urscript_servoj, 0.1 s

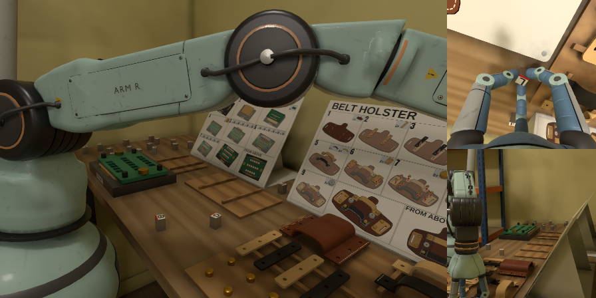R joints 54 65 37 3 70 -133, 383 -589 30, -2 -8 -100, 20 98 -8, 18, tips 0 -14 146, 15 9 146, -16 9 146. Torso joints 259. Base. Camera -66 -531 337, 59 76 -27, 80 -60 3
servoj([0.9473, 1.1333, 0.6452, 0.0602, 1.2241, -2.3257])
rq_move(223)
set_thumb([0.000, -0.014, 0.146])
set_index([0.015, 0.009, 0.146])
set_middle([-0.016, 0.009, 0.146])
set_torso([0.259])
set_base([0.000, 0.000, 0.0000])

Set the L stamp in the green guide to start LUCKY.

servoj([0.9476, 1.1224, 0.6469, 0.0601, 1.2328, -2.3254])
rq_move(252)
set_thumb([0.000, -0.009, 0.143])
set_index([0.006, 0.004, 0.142])
set_middle([-0.007, 0.005, 0.142])
